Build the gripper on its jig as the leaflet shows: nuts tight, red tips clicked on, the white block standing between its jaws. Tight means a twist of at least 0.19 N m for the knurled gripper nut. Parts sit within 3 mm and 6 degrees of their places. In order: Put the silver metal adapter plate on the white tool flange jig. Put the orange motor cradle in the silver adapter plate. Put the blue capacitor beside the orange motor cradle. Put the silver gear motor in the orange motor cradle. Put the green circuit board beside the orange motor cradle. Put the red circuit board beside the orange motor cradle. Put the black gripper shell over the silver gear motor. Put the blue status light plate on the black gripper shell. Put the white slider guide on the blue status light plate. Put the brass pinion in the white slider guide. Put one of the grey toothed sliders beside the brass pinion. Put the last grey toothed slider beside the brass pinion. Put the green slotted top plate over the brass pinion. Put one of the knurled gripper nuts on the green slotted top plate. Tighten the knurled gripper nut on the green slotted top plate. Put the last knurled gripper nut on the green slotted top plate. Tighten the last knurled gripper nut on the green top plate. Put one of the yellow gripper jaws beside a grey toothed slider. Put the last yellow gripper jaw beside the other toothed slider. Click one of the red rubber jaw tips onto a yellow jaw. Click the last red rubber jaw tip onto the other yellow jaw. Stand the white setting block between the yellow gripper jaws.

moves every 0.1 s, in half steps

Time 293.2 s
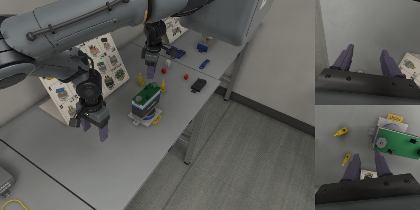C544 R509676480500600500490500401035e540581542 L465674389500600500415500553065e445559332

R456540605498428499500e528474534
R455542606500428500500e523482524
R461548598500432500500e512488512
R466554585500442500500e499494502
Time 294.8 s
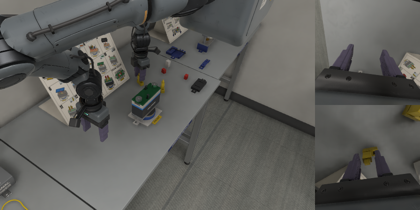C544 R497706510500600500557500418035e542586541 L464674389500600500415500553065e445559332

R500512500
hold
R500500500
hold
R500500500500500500475
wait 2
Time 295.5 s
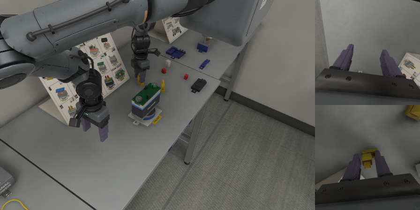C544 R497708510500600500557500418035e542587540 L464674389500600500415500553065e445559332

hold
hold
hold
hold
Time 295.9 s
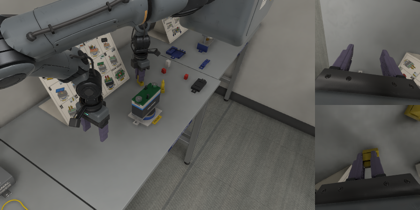C544 R497708510500600500557500418019e542587540 L464674389500600500415500553065e445559332

hold
R500496500
R500482500
R501462498e498476518
R501434491500498500500e500462526
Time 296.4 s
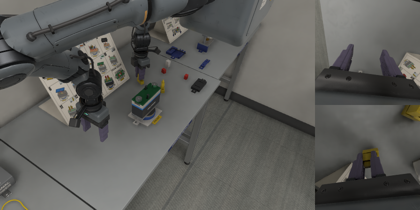C544 R497704510500600500557500418019e542584542 L465674389500600500415500553065e445559332

R502410478500494500500e501454529
R505402454501488498500e493458519
R509404433501482498500e480462506
R510418412498478499500e466472491
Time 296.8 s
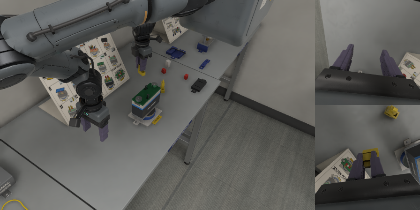C544 R498683501500600500564501423019e541574547 L464674389500600500415500553065e445559332

R511434399498478499500e454486476
R515448389501478498500e441498459
R515456385501478498500e435504446
R512462382500478500500e421488430
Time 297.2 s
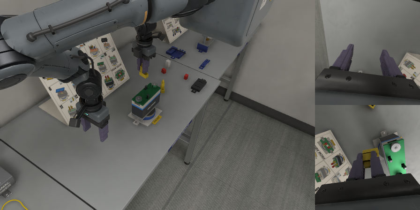C544 R501671477500600500576500435019e529573538 L464674389500600500415500553065e445559332

R513468384500480500500e411468419
R513478395500484500500e422472417
R513494414498488499500e448492428
R508516446
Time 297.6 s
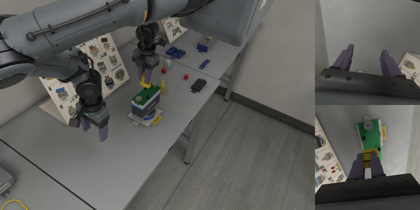C544 R503666454500600500584500445019e513568521 L464674389500600500415500553065e445559332

R502530473
R501522491500500500500
hold
R500500500
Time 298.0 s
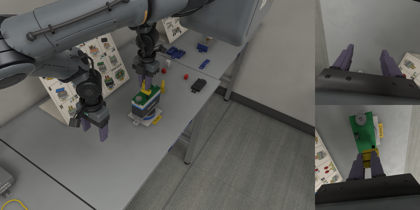C544 R504670451500600500584500446019e512572518 L464674389500600500415500553065e445559332

hold
hold
R502502501
R501504503
R501506503
